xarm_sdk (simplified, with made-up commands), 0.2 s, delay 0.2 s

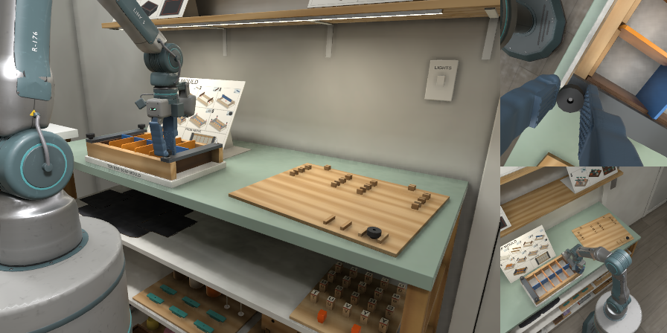R 417 -51 99, 0 0 -100, 100 -1 0, 27. Base. Camera -398 -600 359, 89 34 -30, 35 -94 1
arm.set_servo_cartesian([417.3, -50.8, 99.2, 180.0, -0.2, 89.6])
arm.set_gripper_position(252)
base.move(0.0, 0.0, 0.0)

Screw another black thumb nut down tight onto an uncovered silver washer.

arm.set_servo_cartesian([411.7, -62.3, 99.0, 180.0, -0.1, 37.0])
arm.set_gripper_position(0)
